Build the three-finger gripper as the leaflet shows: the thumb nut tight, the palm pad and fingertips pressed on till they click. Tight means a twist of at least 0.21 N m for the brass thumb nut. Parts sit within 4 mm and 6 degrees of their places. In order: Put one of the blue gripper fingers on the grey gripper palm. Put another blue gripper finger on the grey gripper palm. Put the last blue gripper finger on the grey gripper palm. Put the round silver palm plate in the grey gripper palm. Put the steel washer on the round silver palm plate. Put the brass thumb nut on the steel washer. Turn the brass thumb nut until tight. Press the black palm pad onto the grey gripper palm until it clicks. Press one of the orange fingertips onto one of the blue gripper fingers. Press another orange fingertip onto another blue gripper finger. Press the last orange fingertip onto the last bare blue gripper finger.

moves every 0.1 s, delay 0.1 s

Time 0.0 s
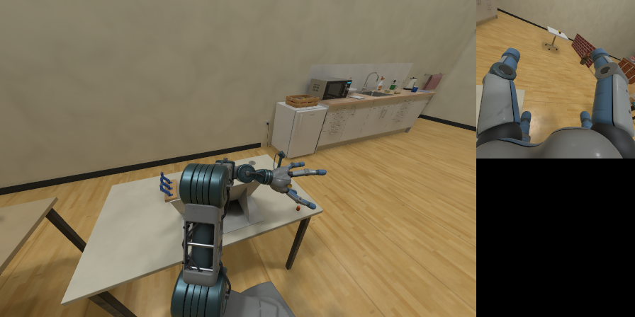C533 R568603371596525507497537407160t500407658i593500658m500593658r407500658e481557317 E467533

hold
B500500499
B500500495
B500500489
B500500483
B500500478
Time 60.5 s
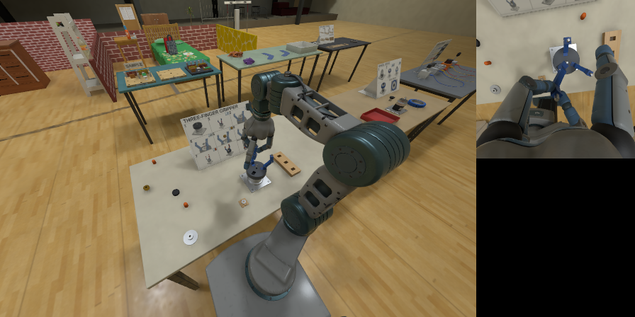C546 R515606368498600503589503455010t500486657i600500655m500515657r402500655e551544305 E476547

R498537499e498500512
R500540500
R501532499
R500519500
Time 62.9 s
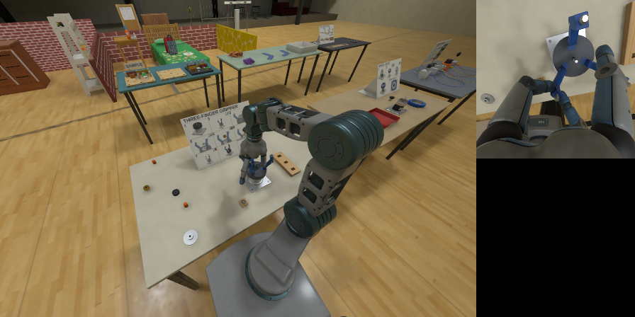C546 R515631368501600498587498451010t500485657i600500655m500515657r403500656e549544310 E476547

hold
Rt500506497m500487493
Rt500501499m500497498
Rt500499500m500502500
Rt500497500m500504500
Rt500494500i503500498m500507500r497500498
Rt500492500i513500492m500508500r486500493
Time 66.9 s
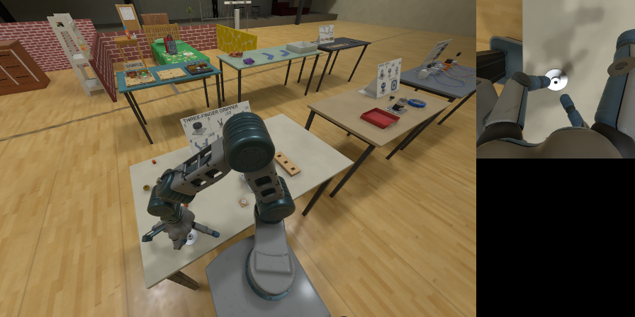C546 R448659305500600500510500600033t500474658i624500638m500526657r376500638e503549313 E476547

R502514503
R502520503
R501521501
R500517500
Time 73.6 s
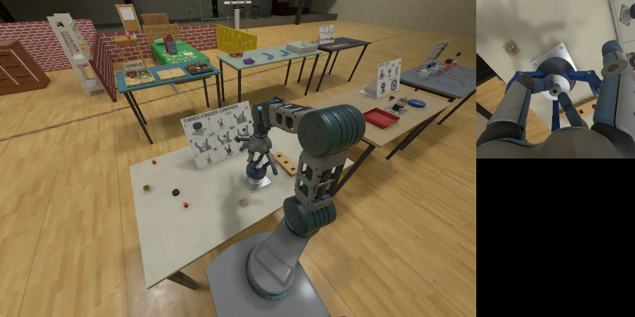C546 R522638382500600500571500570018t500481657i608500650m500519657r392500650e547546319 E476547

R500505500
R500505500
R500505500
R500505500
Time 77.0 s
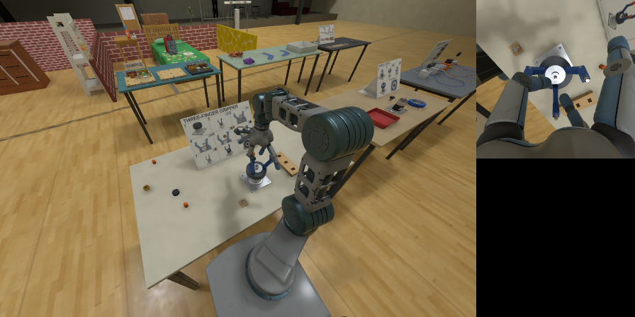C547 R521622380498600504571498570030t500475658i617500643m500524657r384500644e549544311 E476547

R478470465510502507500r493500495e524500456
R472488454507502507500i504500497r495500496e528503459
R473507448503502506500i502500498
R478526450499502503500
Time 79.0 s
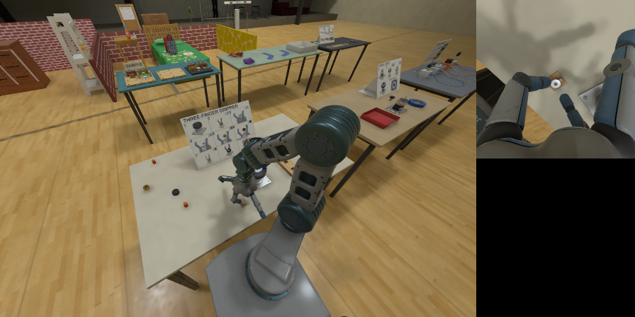C546 R506665346500600500576500565030t500475658i624500638m500525657r376500638e541545315 E476547

R500515500e492507509
R501510499500500500500e495504505
R500506500e497502503
R500503500e500502501
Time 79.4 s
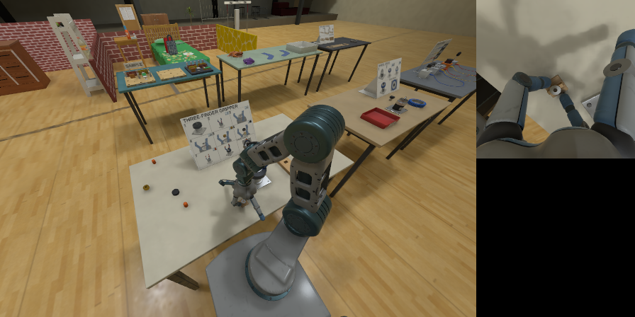C546 R506670346500600500576500565030t500475658i624500638m500525657r376500638e538547318 E476547

R500501500e501501500
Re500501498
hold
Rt500506500m500495500
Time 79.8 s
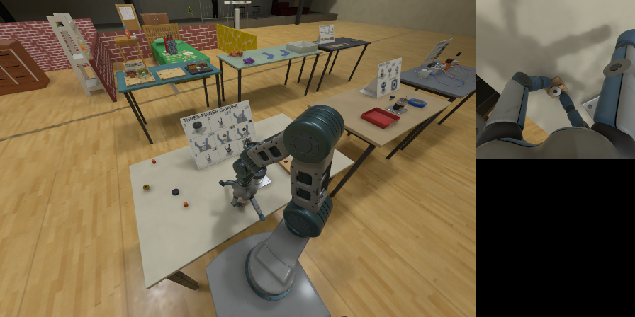C546 R506670346500600500576500565030t500475658i624500638m500525657r376500638e538547317 E476547

hold
Rt500506500m500495500
Rt500501500m500495500
Rt500503498m500496498
Rt500505497i497500503m500493496r503500503
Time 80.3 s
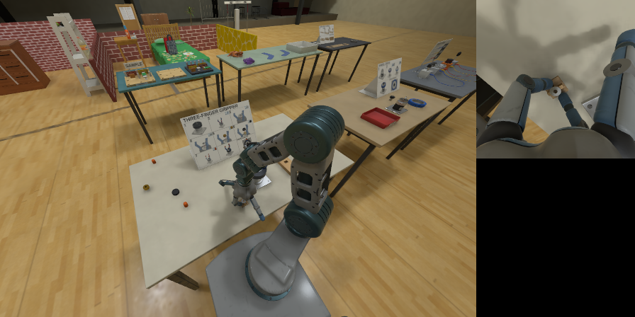C546 R505670346500600500576500565022t500479658i624500638m500521658r376500638e538547317 E476547

Ri494500505r506500505
Ri493500506r507500506
R500499500i494500505m500493497r506500505
Ri493500505r507500505
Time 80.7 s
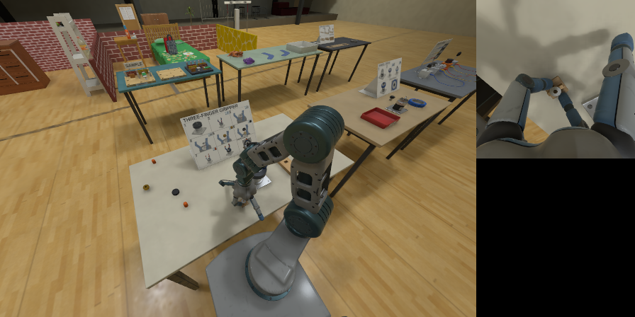C546 R505670346500600500576500565023t500479658i617500644m500521658r383500644e538547317 E476547

R500498500e503502496
Re503503496
Ri495500503r505500503
Ri495500503r505500503
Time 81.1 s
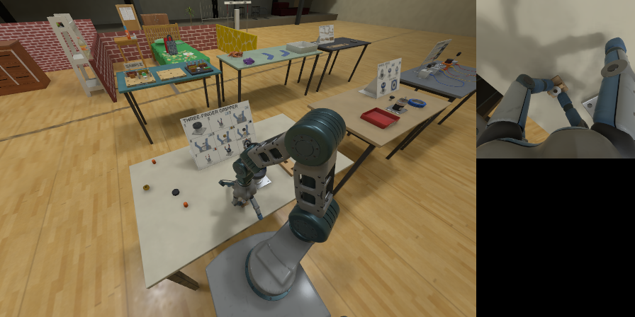C546 R505670346500600500576500565017t500482657i611500648m500518656r388500648e539548316 E476547

R500499500
R501497499i497500502r503500502
R500495500
R500489500
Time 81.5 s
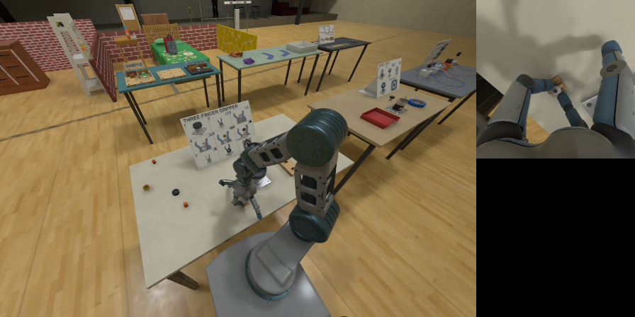C546 R506668346500600500576500565017t500482657i607500651m500518656r393500651e540547316 E476547

R500482500
R500478500
R500478500
R500486500
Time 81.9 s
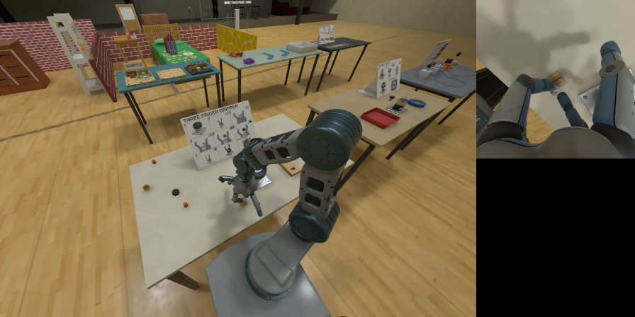C546 R506660346500600500576500565017t500482657i607500651m500518656r393500651e545546311 E476547

R500495500
hold
hold
hold
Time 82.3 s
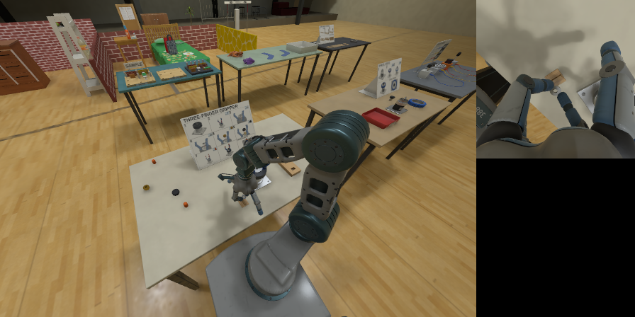C546 R506659346500600500576500565017t500482657i607500651m500518656r393500651e546545310 E476547

R500484500
R500466501
R500450501502500502500
R500441504504500504500
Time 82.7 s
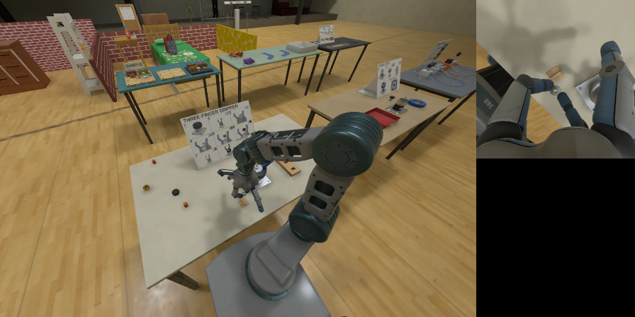C546 R506646346499600501576500565017t500482657i607500651m500518656r393500651e553544304 E476547

R503439513507499506500
R507442523509498507500
R511450535508498505500
R516459545506498502500
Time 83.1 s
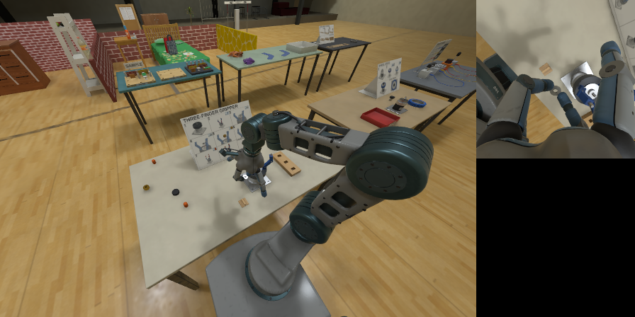C546 R508622355489599512575500566017t500482657i607500651m500518656r393500651e562545295 E476547

R522474553502497498500
R528488555497497494500
R528507548492498492500
R524524537490498492500e481507548
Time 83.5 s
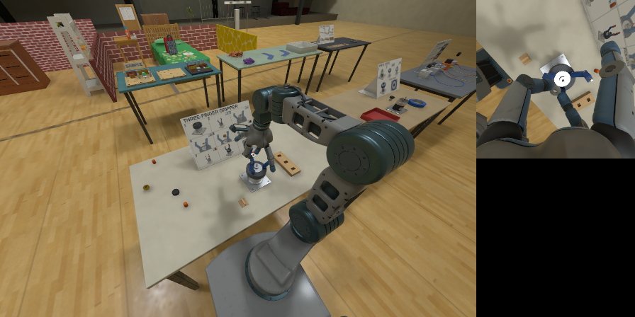C546 R518617376495600508572498569017t500482657i607500651m500518656r393500651e553544307 E476547

R515536521492499494500
R507540508496500497500
R500535502
R500527500
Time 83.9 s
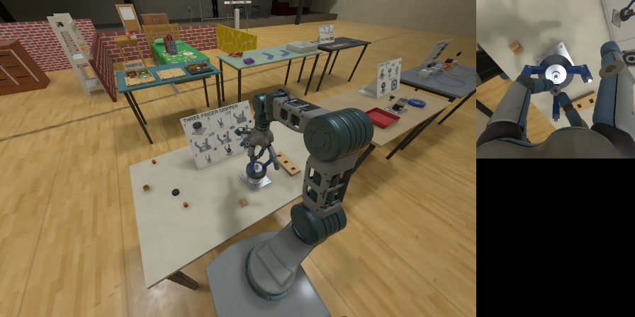C546 R522632382500600499571500570017t500482657i607500651m500518656r393500651e550547318 E476547

R501522500
R500519500
R499512500
hold
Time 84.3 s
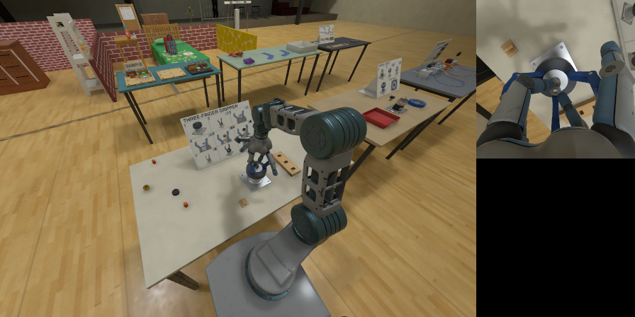C546 R522639382500600500571500570017t500482657i607500651m500518656r393500651e549548320 E476547

hold
hold
R501501500
R501502500500499500500
R501503500
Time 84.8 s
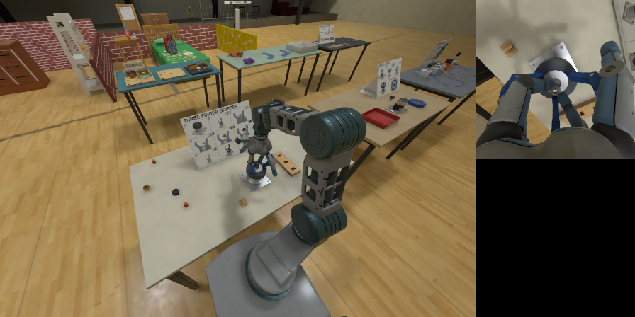C546 R523640382500600500571500570017t500482657i607500651m500518656r393500651e549548320 E476547

R501504500
R500504500i501500500m500497499r499500500
R500504500t500502500i502500499m500498499r498500499
R500505500i503500498r497500498
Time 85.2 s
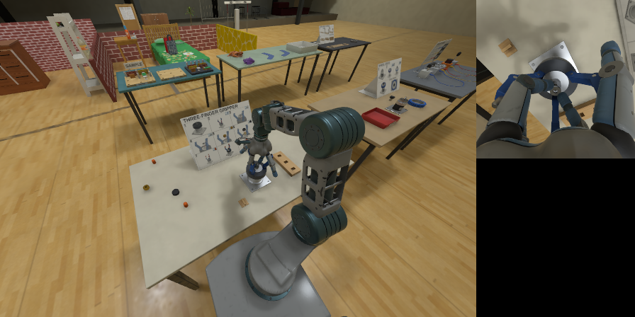C546 R523641382500600500571500571017t500482657i608500651m500518657r392500651e548548321 E476547

R500506500t500501500
R500506500t500502499i502500498m500497499r498500498
R500505499i502500499r498500499
R500504499t500499501i508500494m500502502r492500494
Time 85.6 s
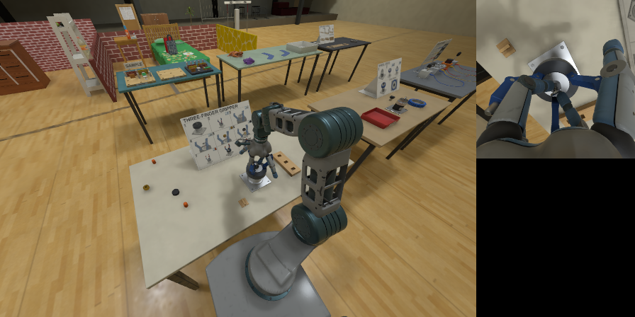C546 R523644382500600500571500571013t500484656i610500649m500516656r390500649e548548321 E476547

R500503500t500502501i514500489m500499502r486500489
Rt500497501
R500500500t500499500m500499500
Rt500501499i499500501m500497498r501500501
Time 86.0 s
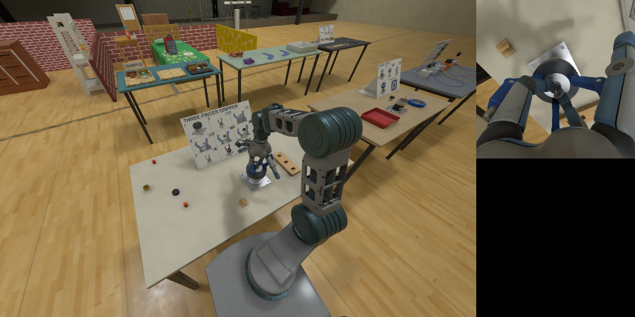C546 R523644382500600500571500571015t500483657i623500639m500516658r377500639e548548321 E476547

Rt500503499i495500505r505500504
Rt500504499i493500505m500497498r506500505
Ri494500505r507500505
Ri496500503m500497498r505500504
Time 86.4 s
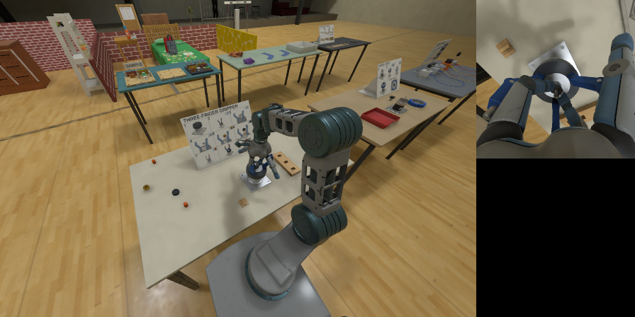C546 R523644381500600500571500571011t500485656i617500644m500515656r382500643e548548321 E476547

Ri494500504m500496498r505500504
R500501501i494500504r504500503
R500502501i493500504r506500504
R500503500i495500503r506500504
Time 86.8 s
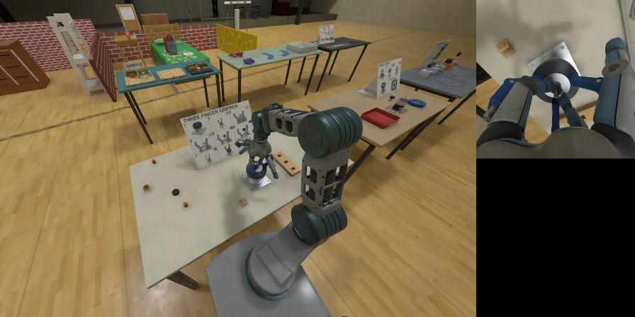C546 R523644382500600500571500571010t500486656i611500648m500514656r388500647e548549322 E476547

R500503500
hold
hold
R500500500
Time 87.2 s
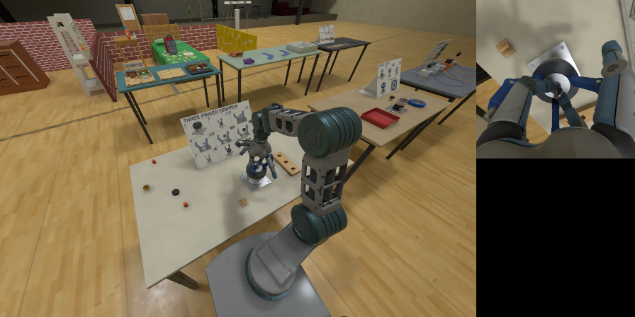C546 R523644382500600500571500571009t500486656i608500650m500514656r392500650e548549322 E476547

hold
hold
Ri499500501
R500500500
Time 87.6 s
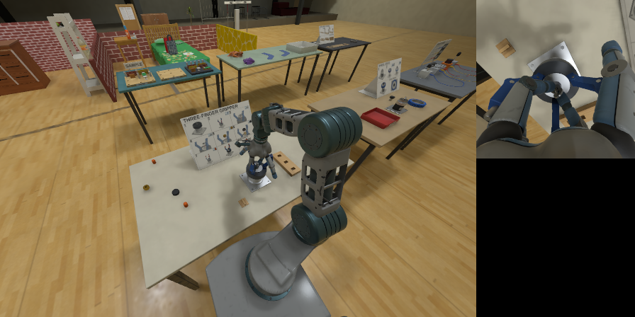C546 R523644382500600500571500571009t500486656i607500650m500514656r393500651e548548321 E476547

hold
hold
hold
Rm500497499r501500500
R500502500t500499500i503500498m500499500r497500498
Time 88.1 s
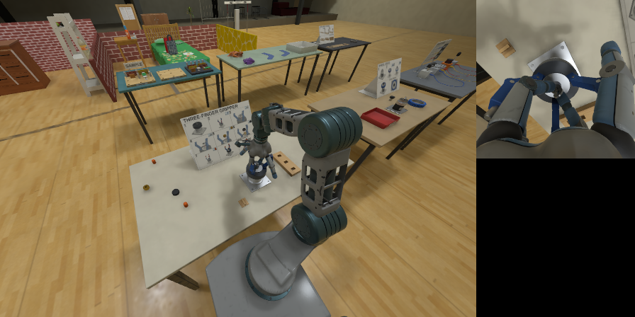C546 R523644382500600500571500571009t500486656i607500651m500514656r393500651e548548321 E476547

R500503500t500496501i511500493m500503501r490500493
R500503500t500493501i514500490m500507501r485500489
Rt500492502i514500489m500508502r486500489
Rt500493502m500507502r492500494
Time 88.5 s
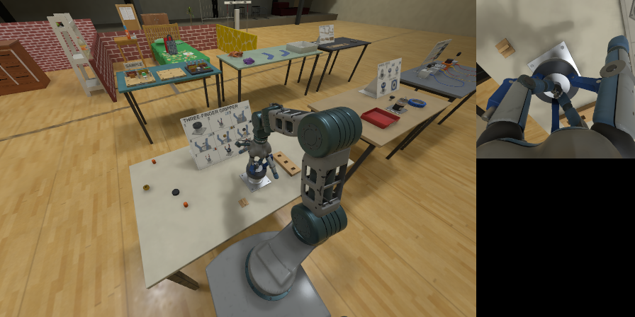C546 R523645382500600500571500571020t500480657i620500642m500519657r380500642e548549322 E476547

Rr496500496
Rt500499500m500501500
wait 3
R500498500
R500494500
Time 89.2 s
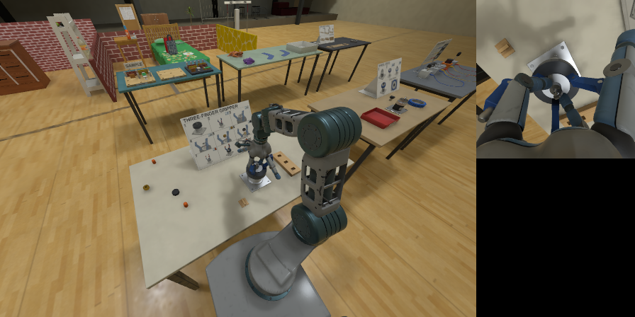C546 R523645382500600500571500571025t500478657i624500638m500522657r376500638e548549322 E476547

R500485500
R500477500t500501500
R500472500
R500470500500502500500t500499500m500502500
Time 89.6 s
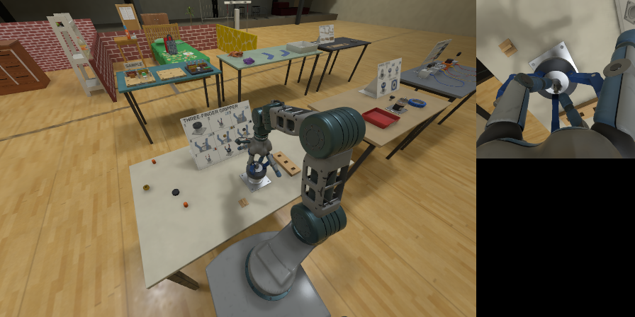C546 R523638382500600500571500571025t500478658i624500638m500522657r376500638e549547319 E476547

R500474500502511498500t500498500
R499481500504521497500
R498488500506532496500
R499493500508541496500
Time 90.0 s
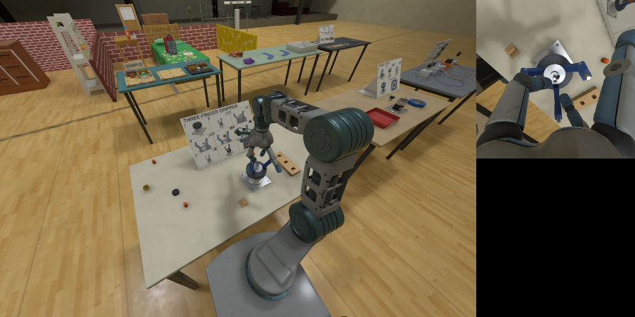C546 R523628382503600504584495554028t500477658i624500638m500524657r376500638e549546315 E476547

R499497500510546496500
R500500500512547497500
R500502500514548498500
R500503500515547499500
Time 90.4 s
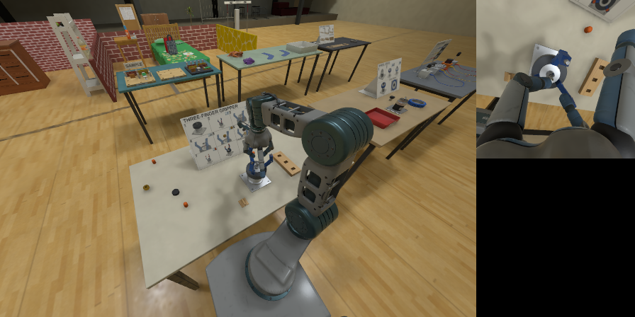C546 R523627382513598514599488488028t500476658i624500638m500524657r376500638e547545313 E476547

R499504500515543501500
R499507501514536502500
R500512500510524501500
R500517500505512500500
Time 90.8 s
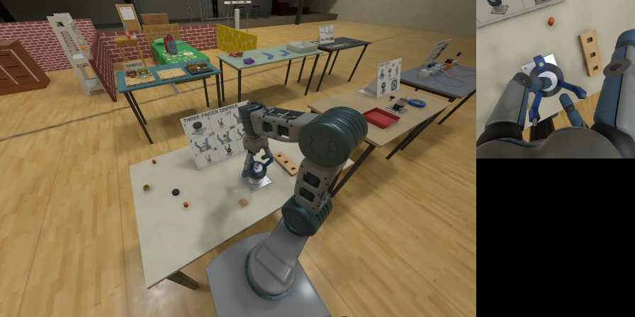C546 R523629383523595523575498434028t500476658i624500638m500524657r376500638e544545313 E476547

R500519500501504500500
R500518500
R500515499
R500511500
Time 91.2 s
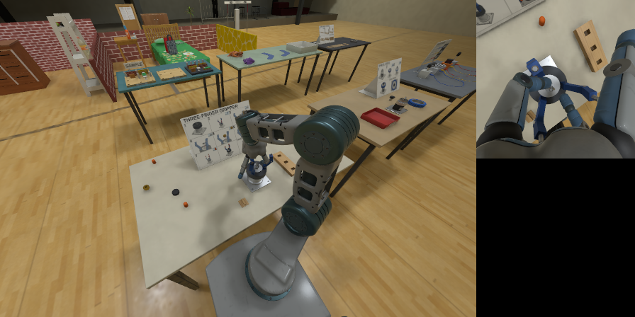C546 R523637383525594524570499429028t500476658i624500638m500524657r376500638e542545315 E476547

R500506500
hold
hold
hold
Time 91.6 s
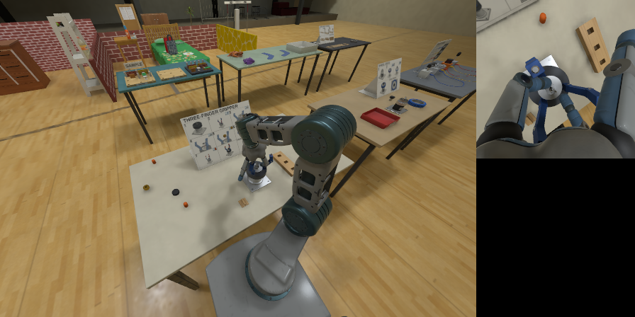C546 R523639383524594524571500429028t500476658i624500638m500524657r376500638e542545316 E476547

R500503500501500500500e502503499
R500506500
R500508499
R499508500
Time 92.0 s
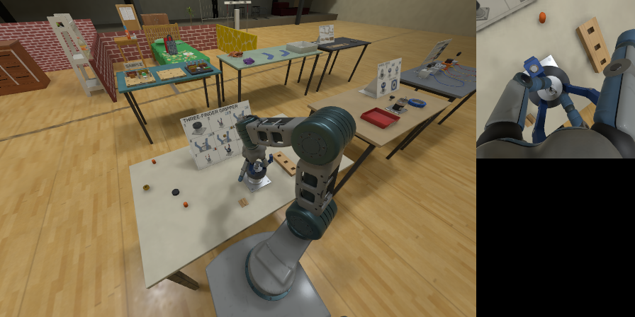C546 R523641383525594525570500429028t500476658i624500638m500524657r376500638e542546316 E476547

R500506500
R500504500
R500503500
hold
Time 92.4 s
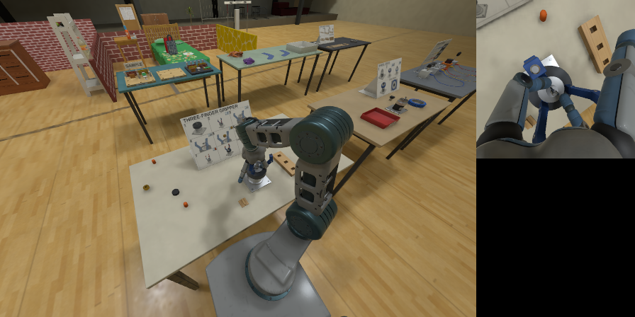C546 R523643382524594524571500429028t500476658i624500638m500524657r376500638e541547316 E476547

hold
Rt500505500m500495500
hold
Rt500505500m500495500
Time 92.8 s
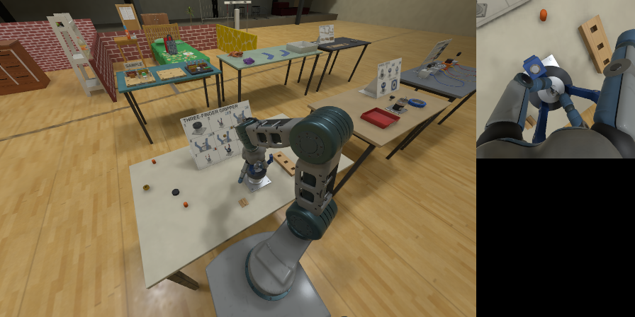C546 R523643382524594525571500429022t500480658i624500638m500521657r376500638e542547316 E476547

Rt500505500m500495500
Rt500505500m500495500
Rt500502499m500497499
Rt500504497i497500502m500493496r503500503
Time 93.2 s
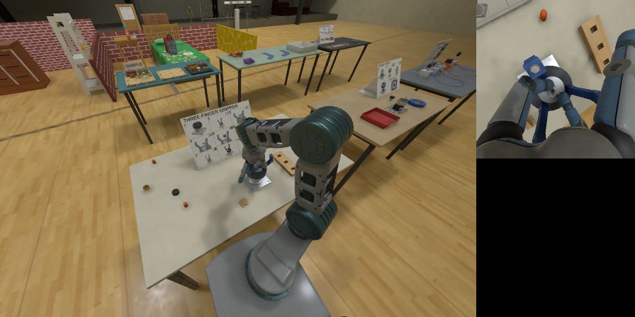C546 R523643382524594525571500429017t500483658i624500638m500519659r376500638e542547316 E476547

Ri495500505r506500505
Rt500506498i493500506m500491496r507500506
Ri493500505m500492497r506500505
Ri494500505r507500505
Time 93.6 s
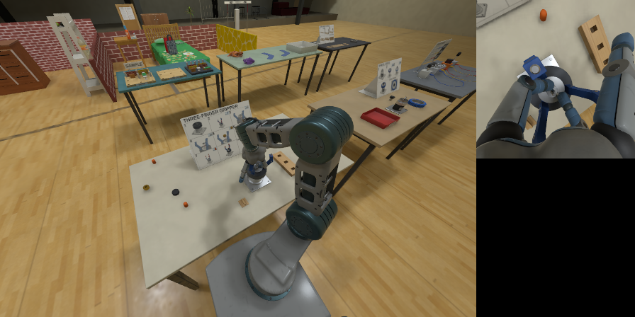C546 R523643382524594525571500429016t500483658i617500644m500518658r382500644e541547316 E476547

Ri494500504r506500505
Ri493500505r506500504
Ri497500502r505500503
R500499500i496500502r501500501
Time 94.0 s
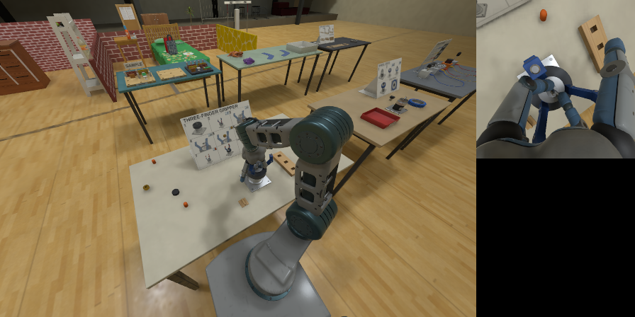C546 R523643382524594525571500429016t500483658i610500649m500518658r389500649e541547316 E476547

R500498500r503500502
R500497500i497500502
R501496500r500500499
R501495500r500500499
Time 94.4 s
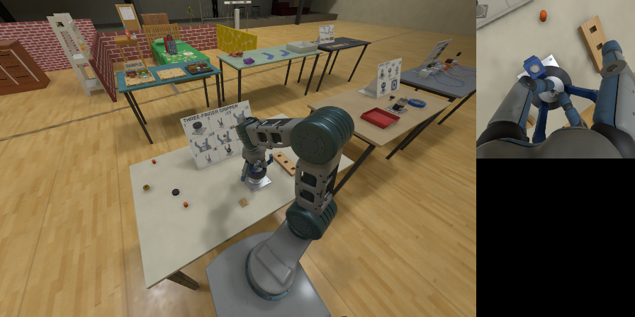C546 R523642382524594525571500429016t500483658i608500651m500519658r392500650e542546316 E476547

R501495500r501500501
R500496499
hold
Rr500500499
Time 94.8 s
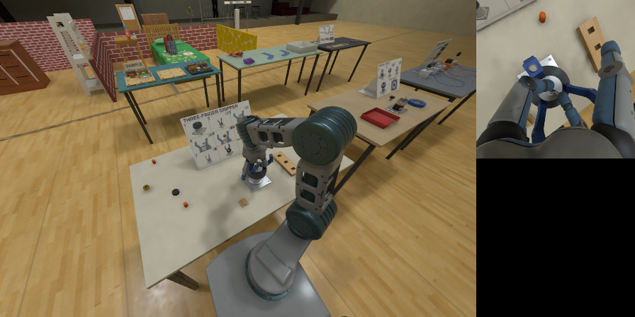C546 R523640382524594525571500429016t500483658i607500651m500519658r392500651e543546315 E476547

Rr498500498
hold
Rr501500501
hold
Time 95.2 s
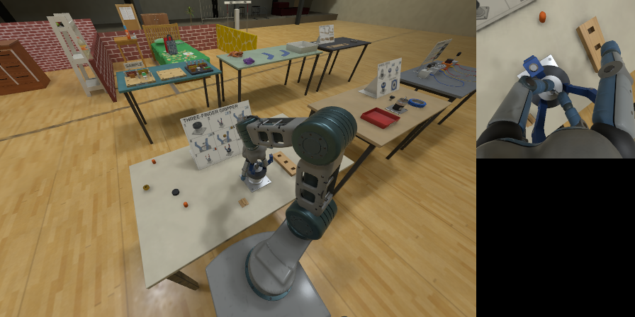C546 R523640382524594525571500429016t500484658i607500651m500519658r391500649e542546315 E476547

R500498500
hold
R499498499
hold
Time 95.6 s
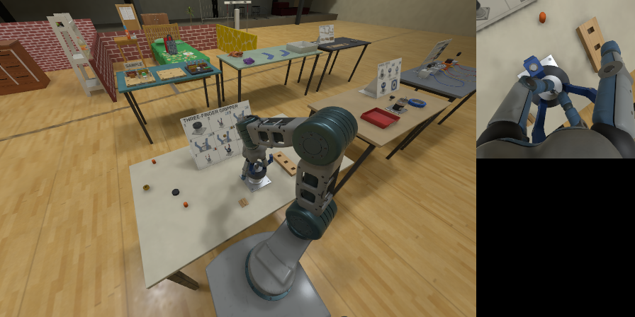C546 R523640382524594525571500429016t500484658i607500651m500519658r393500651e543546315 E476547

R498500499
R498500499
R499500498
R499500498
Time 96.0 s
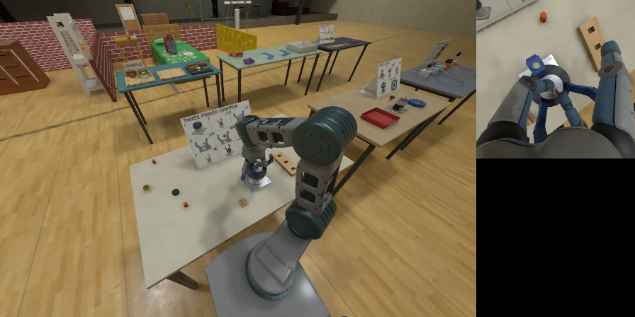C546 R523640382524594525571500429016t500484658i607500651m500519658r393500651e543546315 E476547

R499500498
R498501499
R498501499
hold
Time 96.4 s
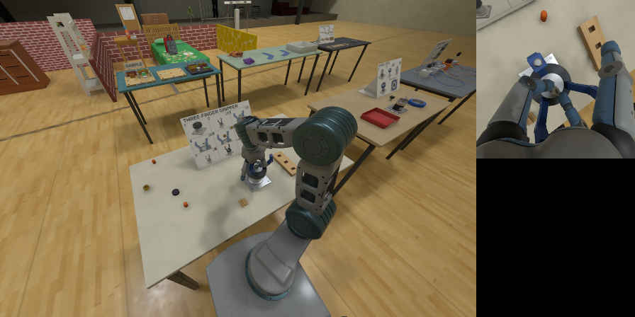C546 R522640381524594525570500429016t500484658i607500651m500519658r393500651e542546315 E476547

hold
hold
R499500499499500501500
hold
